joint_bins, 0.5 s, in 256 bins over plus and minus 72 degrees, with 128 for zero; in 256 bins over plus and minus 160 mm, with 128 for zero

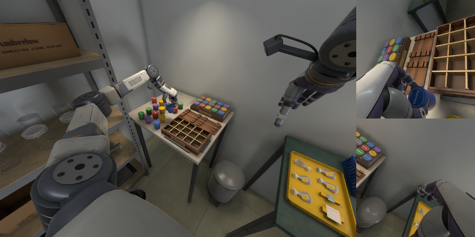R joints 117 21 -85 101 -99 93 -101, 519 -1 335, 0 0 -100, 100 0 0, 96, tips 15 -12 123, 21 106 124, 4 106 125, -13 107 122, -28 104 102. L joints 69 70 -61 69 111 -76 -58, 564 488 122, 0 1 -100, -61 79 1, 21, tips 15 -22 125, 15 -73 125, 6 -44 65, -10 -41 58, -21 -40 53. Torso joints 643. Base. Camera 115 54 544, 58 49 -65, 64 -77 0

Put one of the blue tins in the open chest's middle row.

128 128 128 128 128 128 128 255 128 128 128 128 128 128 128 128 128 128 128 128 128 128 128 119 140 126 174 114 152 173 18 128 128 128 128 128 128 128 127 126 128 126 126 128 128 127 128 128 128 128
